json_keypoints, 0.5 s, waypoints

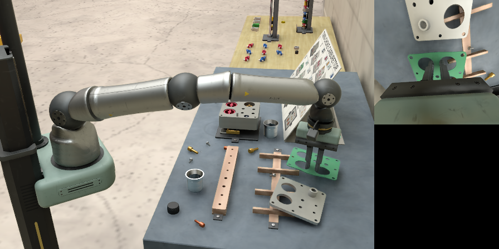R 603 -443 51, -4 4 -100, -65 76 5, 15. Base. Camera -150 -1234 746, 37 80 -47, 90 -44 -4
{"arm": {"points": [607.7, -448.3, 171.1, 614.9, -456.7, 50.4, 592.1, -430.1, 52.3]}, "base": [0.0, 0.0, 0.000]}

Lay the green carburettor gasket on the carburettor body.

{"arm": {"points": [601.6, -379.6, 217.0, 602.7, -391.6, 96.7, 591.4, -364.2, 97.5]}, "base": [-0.1, -0.1, 0.000]}
